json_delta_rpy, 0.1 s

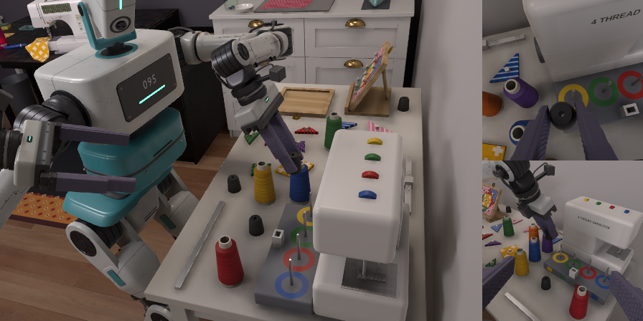R 314 -282 307, 64 66 -40, 69 -72 -7, 128. L 515 -10 170, 47 4 -88, 8 -100 0, 34. Base. Camera 822 -706 703, -44 70 -56, 88 47 -11

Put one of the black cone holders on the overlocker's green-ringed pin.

{"left": {"grip": 0.21}, "base": {"forward": 3.6, "left": 0.5, "turn_left": -2.1}}
